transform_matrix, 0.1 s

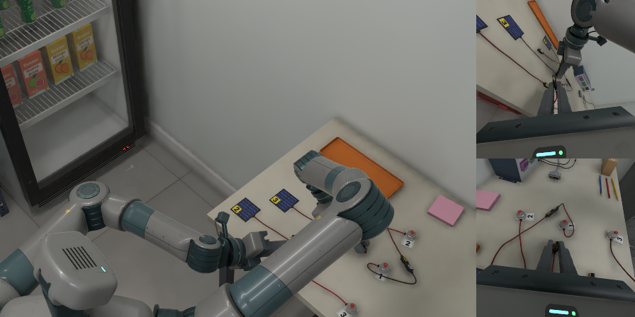R 426 -650 19, -40 -57 -72, -82 58 0, 16. L 374 -469 83, 35 -86 -38, -13 -44 89, 8. Camera -532 -294 1451, 66 -2 -75, 1 -100 3
right matrix: -0.415 -0.818 -0.399 0.426 -0.590 0.575 -0.567 -0.650 0.693 0.000 -0.721 0.019; gripper: 0.016
left matrix: 0.929 -0.129 0.348 0.374 0.259 -0.444 -0.858 -0.469 0.265 0.887 -0.379 0.083; gripper: 0.008

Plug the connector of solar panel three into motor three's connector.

right matrix: -0.443 -0.787 -0.430 0.427 -0.593 0.617 -0.518 -0.632 0.673 0.026 -0.739 0.054; gripper: 0.000
left matrix: 0.929 -0.130 0.348 0.374 0.259 -0.444 -0.858 -0.469 0.266 0.887 -0.378 0.083; gripper: 0.000
